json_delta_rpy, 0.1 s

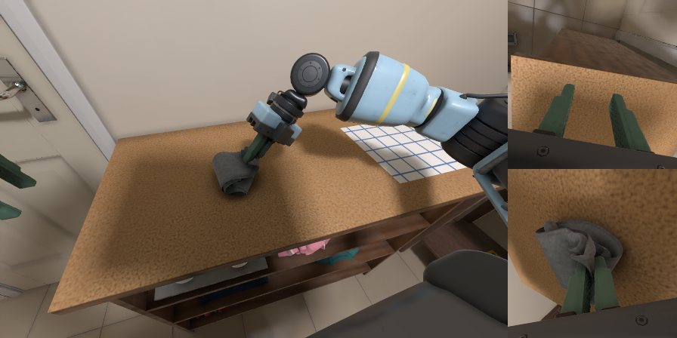R 543 -127 896, -5 59 -80, 5 -80 -60, 7. L 490 243 978, 14 -1 -99, 99 -7 14, 41. Base. Head -19 45. Camera 227 -27 1192, 67 -23 -70, -32 -95 0

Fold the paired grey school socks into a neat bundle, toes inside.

{}
